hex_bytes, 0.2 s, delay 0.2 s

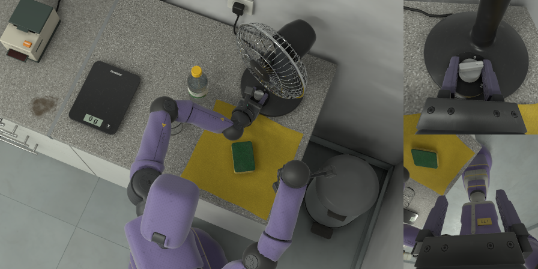R 172 1501 303, 0 100 0, 38 0 -93, 68. L 128 1785 669, 48 40 78, 85 1 -52, 31. Camera 2708, -3 96 29, 100 3 0

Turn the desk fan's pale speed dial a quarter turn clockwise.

7F97FF7FF8008008000008047FB80360E80A8D2AF9
